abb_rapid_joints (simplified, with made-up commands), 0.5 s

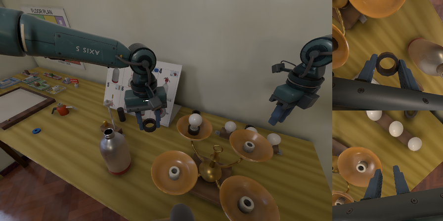R joints 119 53 -120 95 -73 82 8, 483 -306 215, 1 1 -100, 47 -88 0, 24. L joints 118 25 -120 99 -63 70 76, 447 90 194, -4 -4 -100, -25 97 -3, 42. Torso joints 350. Base. Camera 114 8 528, 77 7 -63, 9 -100 0
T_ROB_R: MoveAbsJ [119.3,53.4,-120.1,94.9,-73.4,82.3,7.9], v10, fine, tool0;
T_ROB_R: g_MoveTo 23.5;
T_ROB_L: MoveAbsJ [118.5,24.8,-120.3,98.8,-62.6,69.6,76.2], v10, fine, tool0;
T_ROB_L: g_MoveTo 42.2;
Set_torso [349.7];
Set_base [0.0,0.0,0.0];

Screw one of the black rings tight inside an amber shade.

T_ROB_R: MoveAbsJ [119.2,53.4,-120.1,94.9,-73.5,82.2,8.0], v10, fine, tool0;
T_ROB_L: MoveAbsJ [129.7,16.6,-121.7,113.7,-53.3,53.5,140.1], v300, fine, tool0;
T_ROB_L: g_MoveTo 36.4;
Set_torso [351.0];
